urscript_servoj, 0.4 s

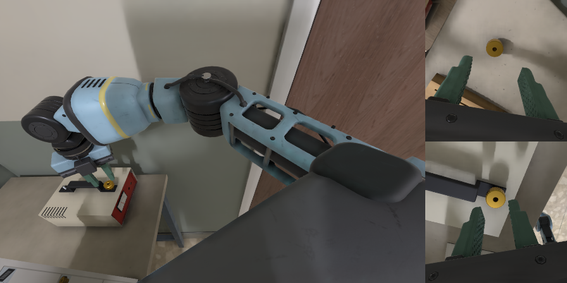R joints 108 -8 -102 58 100 -82 65, 510 85 151, 0 -1 -100, -1 -100 1, 30. L joints 79 115 -93 96 99 -64 63, 171 697 90, 0 0 -100, 100 -9 0, 56. Torso joints 489. Base. Camera 121 -42 565, 61 -36 -70, -51 -86 0
servoj([1.8913, -0.1412, -1.7756, 1.0043, 1.7456, -1.4339, 1.1331]) # right
rq_move(185) # right
servoj([1.3854, 2.0106, -1.6147, 1.6692, 1.7245, -1.1176, 1.1006]) # left
rq_move(125) # left
set_torso([0.489])
set_base([0.000, 0.000, 0.0000])

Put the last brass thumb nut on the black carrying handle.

servoj([1.8917, -0.1400, -1.7754, 1.0064, 1.7455, -1.4337, 1.1340]) # right
servoj([1.3642, 1.9414, -1.7478, 1.6219, 1.7308, -0.9625, 1.0962]) # left
set_base([0.000, 0.000, -0.0001])
